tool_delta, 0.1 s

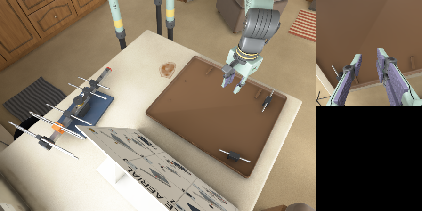R 240 563 439, 0 100 0, -58 0 82, 32. Base. Camera 671, -4 84 54, 100 4 0

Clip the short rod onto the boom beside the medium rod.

R456462503501500486500 B500500500
